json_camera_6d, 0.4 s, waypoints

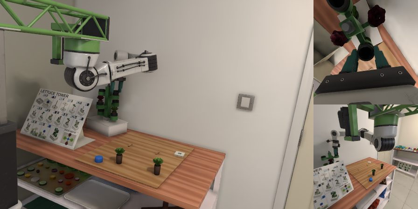R -268 -93 1599, -19 92 35, 82 -5 58, 44. Base. Camera 570, 10 -97 -21
{"arm": {"position": [-0.268, -0.093, 1.599], "rotation": [-0.545, -0.394, 0.741, 0.817, -0.048, 0.575], "gripper": 0.044}, "base": [0.000, 0.000, 0.000]}

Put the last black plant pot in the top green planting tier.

{"arm": {"position": [-0.270, -0.078, 1.602], "rotation": [-0.545, -0.394, 0.740, 0.817, -0.048, 0.575], "gripper": 0.042}, "base": [0.000, 0.000, 0.000]}
